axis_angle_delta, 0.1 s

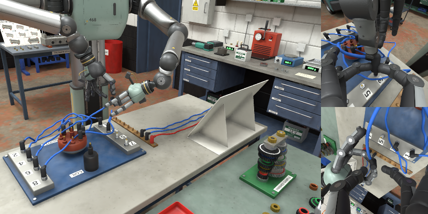R 459 -127 240, 28 40 -87, -76 -46 -46, 28, tips 0 -24 145, 23 103 129, 0 22 147, -23 102 129. L 474 -108 200, -52 -70 -49, -80 59 0, 9, tips 0 16 129, 23 -78 145, 0 -11 131, -23 -78 145. Base. Camera 1455 -568 672, -74 53 -41, 56 82 6

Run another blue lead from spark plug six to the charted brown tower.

right position: 0.5 0.9 -1.0; rotation: -0.50 -0.70 -0.51 0.9; gripper: 1.8; thumb: 0.0 0.5 0.0; index: 0.0 0.0 0.1; middle: 0.0 -0.5 0.0; ring: 0.0 0.0 0.0
left position: 0.1 0.0 0.0; gripper: 0.0; thumb: 0.0 -1.0 -0.6; index: 0.0 -0.1 -0.1; middle: 0.0 1.7 -1.0; ring: 0.0 0.0 0.0
base: 0.0 0.0 0.0
